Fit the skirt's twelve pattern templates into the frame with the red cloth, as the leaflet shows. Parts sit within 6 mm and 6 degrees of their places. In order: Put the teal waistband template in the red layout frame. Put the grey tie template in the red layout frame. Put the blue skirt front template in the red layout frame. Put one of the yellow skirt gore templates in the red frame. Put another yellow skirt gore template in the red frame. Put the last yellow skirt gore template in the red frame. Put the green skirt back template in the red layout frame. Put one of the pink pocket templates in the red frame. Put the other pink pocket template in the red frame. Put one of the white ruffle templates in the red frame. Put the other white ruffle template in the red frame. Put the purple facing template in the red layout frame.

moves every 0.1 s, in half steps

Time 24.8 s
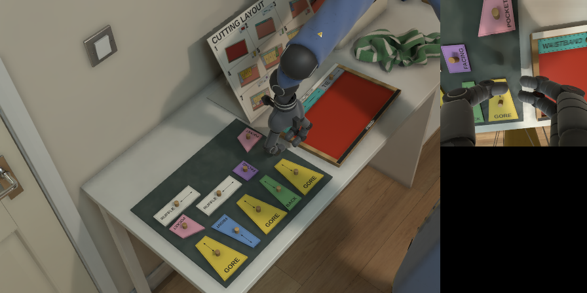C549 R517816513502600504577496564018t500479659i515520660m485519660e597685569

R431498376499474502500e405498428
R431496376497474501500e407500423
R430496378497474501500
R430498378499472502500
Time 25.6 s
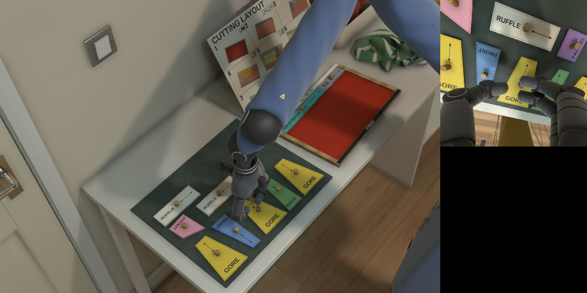C549 R489816463501600504547496588018t500479659i515520660m485519660e561684531

R464510435499486502500
R474514454499490502500
R483514470499494502500
R492512482
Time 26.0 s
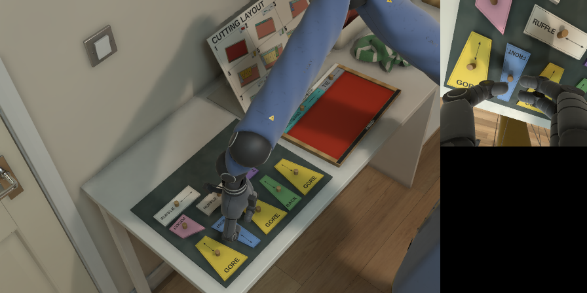C549 R483820452500600504540496592018t500479659i515520660m485519660e554687521

R496508492
hold
hold
R503498499500498500500
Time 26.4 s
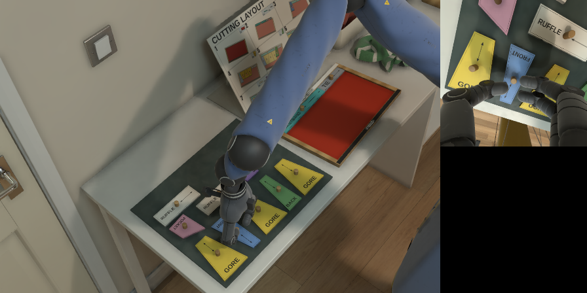C549 R482821451500600504540497592018t500479659i515520660m485519660e553688521

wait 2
R501498498
hold
R503498499
hold
R503500499
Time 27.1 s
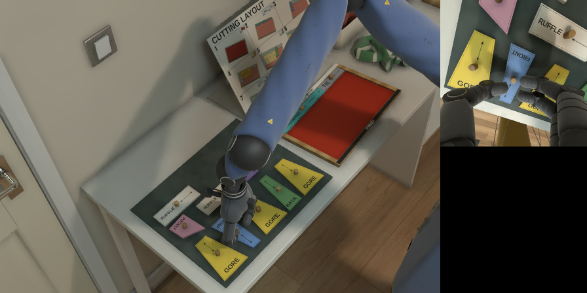C549 R482821451500600504539497592018t500479659i515520660m485519660e553688521

hold
hold
hold
R501508496t500506500i500495500m500496500
R501518496
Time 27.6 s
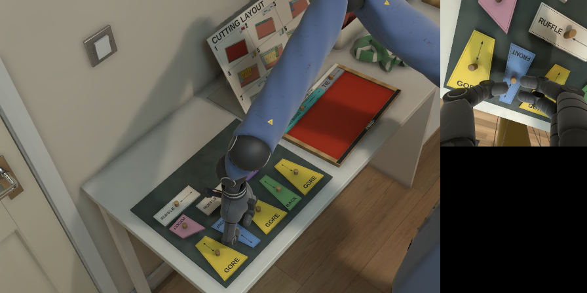C549 R483822451500600504539497592015t500480659i515519660m485518660e553688521

R501520496t500505500i500495500m500495500
R501516498t500504500i500495500m500495500
R501510498t500503500i500495500m500495500
Rt500498500i500501500m500495500
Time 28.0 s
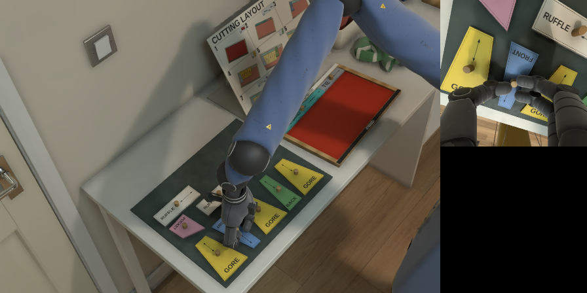C549 R483826451500600504539497592005t500485659i515514660m485512660e551690521

Rm500495500
Rt500501499i500498499m500501500
Rt500504498i500496499m500500499
R501496498t500506497i500494498m500499498
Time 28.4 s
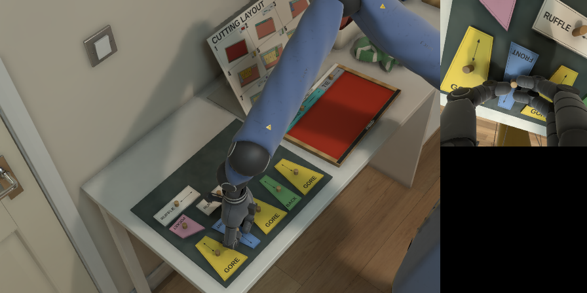C549 R483826451500600504539497592004t500485659i515514660m485510660e551691521

R501488498t500506497
R501478498m500498499
R502468501i500494497
R503460503500504500500
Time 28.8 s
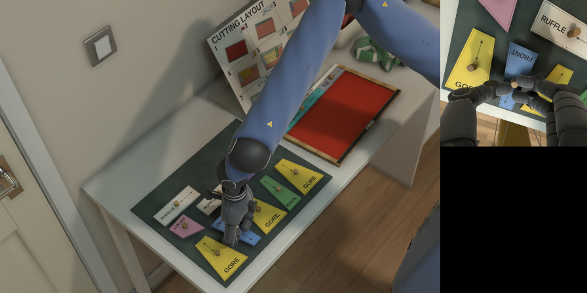C549 R483822451500600504539497592002t500486659i515514660m485507658e553688521

R510458512500516500500m500499500
R518462526499530502500
R531474544499548502500e531498554
R538486557497564501500e534508570
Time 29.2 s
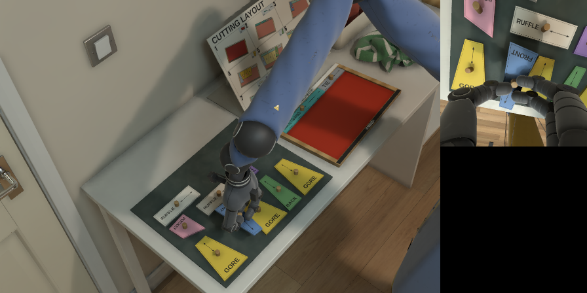C549 R486815457499600503558498581002t500486659i515514660m485507658e559686528

R543494563497572501500
R546498566497576501500
R546500566498576499500
R545498568498576499500
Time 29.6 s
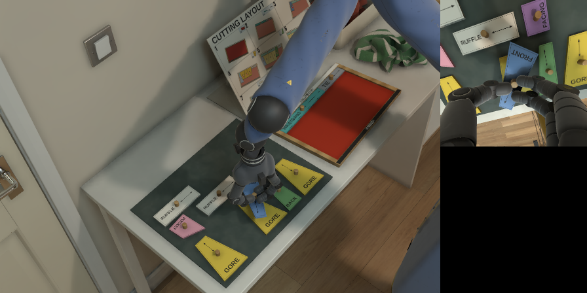C549 R496814471499600501592500538002t500486659i515514660m485507658e567690546

R544498566498576499500e545520573
R545498564500574500500e548518567
R545498564500576500500e550522566
R544500566499576497500e553524565
